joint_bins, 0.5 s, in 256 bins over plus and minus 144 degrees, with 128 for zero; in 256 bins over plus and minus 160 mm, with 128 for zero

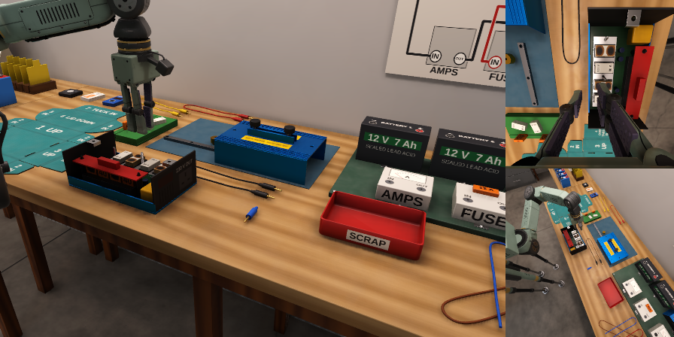R joints -65 106 66 119 64 102 30, 603 12 919, 1 0 -100, -100 0 -1, 26. Torso joints 542. Base. Camera 9 -541 1209, 80 39 -45, 45 -89 3

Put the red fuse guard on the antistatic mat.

118 129 120 141 120 126 123 61 129 128 128 128
